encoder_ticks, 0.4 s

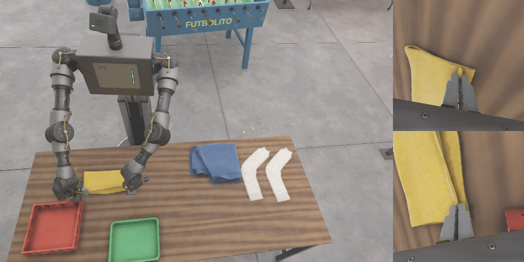R joints 71 1 -138 25 -57 53 33, 560 -200 827, -35 20 -91, 94 10 -34, 3. L joints 72 -2 -120 43 -55 31 61, 526 38 827, -30 -27 -92, 94 10 -33, 4. Torso joints 864. Base. Camera 1107 312 2239, -57 8 -82, 2 100 8
2856,2060,479,2327,1394,2653,2427,3,2863,2020,688,2534,1424,2397,2748,4,864,0,0,2048

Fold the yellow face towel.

2851,2042,406,2298,1449,2722,2475,15,2864,2008,673,2503,1424,2422,2738,18,864,0,0,2048
